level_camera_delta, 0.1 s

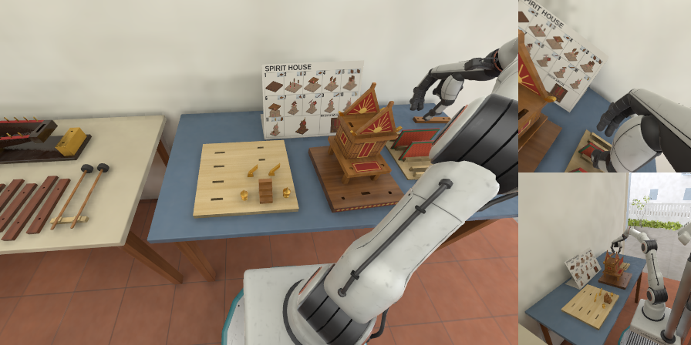R 554 412 606, -2 100 0, -8 0 100, 36, tips 21 38 176, 34 95 178, 9 95 178, -14 57 94, -31 55 84. Base. Head -4 51. Camera 615, 0 78 63, 100 0 0

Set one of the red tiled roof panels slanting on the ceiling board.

R546540526501501498501t500500500i500500500m500500500r500500500l501500499 B500500500
